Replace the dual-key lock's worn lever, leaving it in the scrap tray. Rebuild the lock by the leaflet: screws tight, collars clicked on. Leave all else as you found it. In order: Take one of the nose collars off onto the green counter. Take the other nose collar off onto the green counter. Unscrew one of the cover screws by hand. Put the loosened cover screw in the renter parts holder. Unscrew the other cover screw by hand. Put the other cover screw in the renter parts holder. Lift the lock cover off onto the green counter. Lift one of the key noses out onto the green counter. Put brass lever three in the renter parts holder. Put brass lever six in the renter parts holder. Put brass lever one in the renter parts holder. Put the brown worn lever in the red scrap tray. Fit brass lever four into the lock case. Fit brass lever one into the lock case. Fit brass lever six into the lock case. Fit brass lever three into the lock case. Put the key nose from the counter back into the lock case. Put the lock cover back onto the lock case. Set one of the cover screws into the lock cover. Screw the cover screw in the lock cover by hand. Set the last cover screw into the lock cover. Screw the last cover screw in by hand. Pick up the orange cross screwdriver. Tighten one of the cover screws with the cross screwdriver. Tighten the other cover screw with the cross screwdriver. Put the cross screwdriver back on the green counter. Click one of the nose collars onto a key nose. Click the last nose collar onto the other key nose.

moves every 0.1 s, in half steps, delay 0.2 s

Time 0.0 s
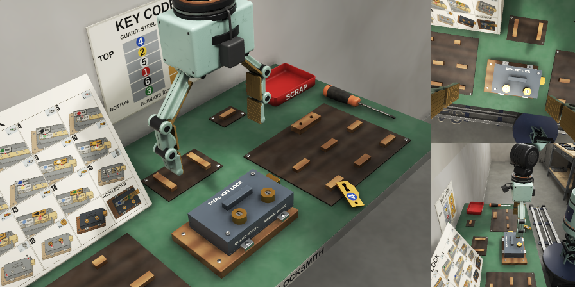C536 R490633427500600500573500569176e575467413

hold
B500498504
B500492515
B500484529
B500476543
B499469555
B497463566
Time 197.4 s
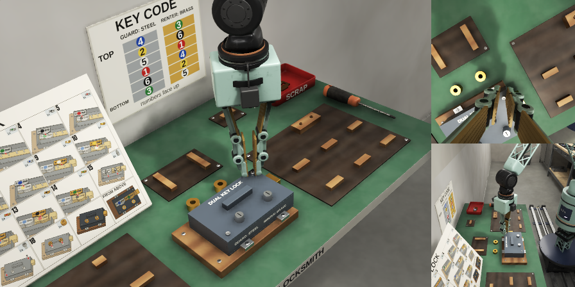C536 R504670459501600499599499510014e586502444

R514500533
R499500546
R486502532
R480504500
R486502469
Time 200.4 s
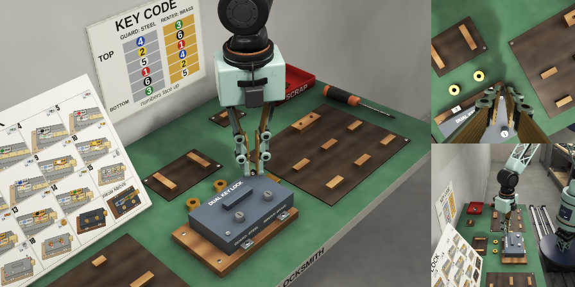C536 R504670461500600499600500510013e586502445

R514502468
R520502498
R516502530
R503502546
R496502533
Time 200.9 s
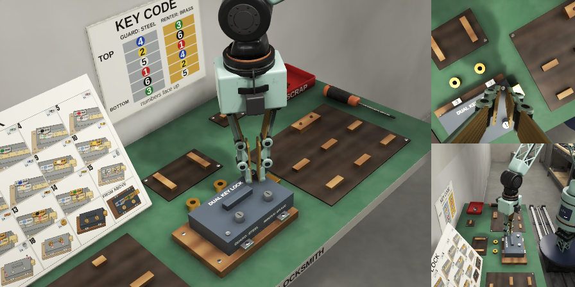C536 R506670455500600501599500510014e587500442

R493502509
R496500486
R499500478
hold
hold
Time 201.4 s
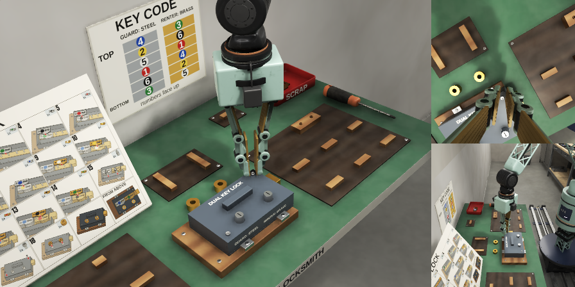C536 R505670460500600499600500510013e587501445

hold
R500492500
R500482496
R496470486500490500500
R491464471500478500500
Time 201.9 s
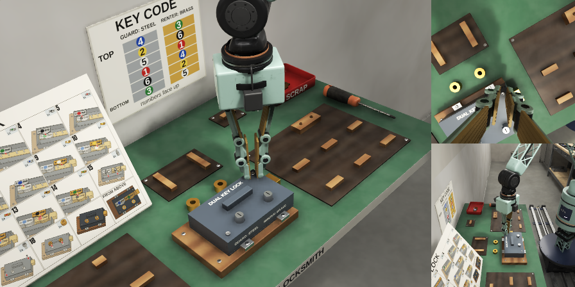C536 R505669458500600500600500510013e588500443

R482470450500462500500
R476482430500448498500
R472494419500440498500
R472500419500438500500
R475502420500440500500
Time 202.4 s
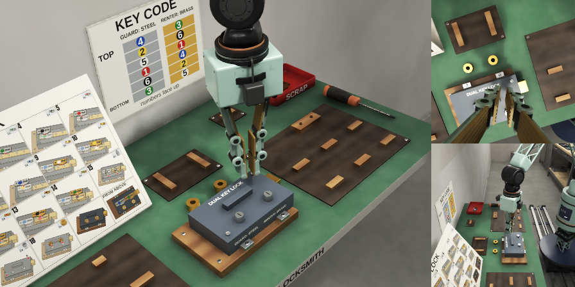C536 R501662446500600500591500541013e588499435

R472502419498440500500
R472502419498440500500
R475504424498442502500
R481512438498454502500
R487518457498468500500
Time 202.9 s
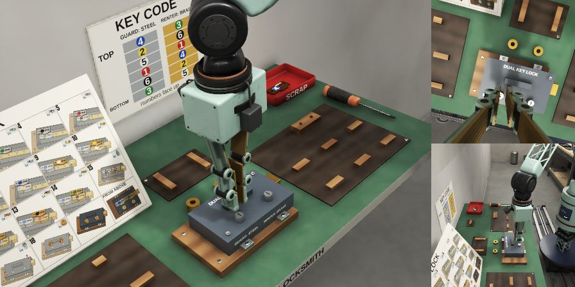C536 R495662426501600501560499580013e584502425

R492516479498484500500
R497510494
hold
hold
R500500500498500500500
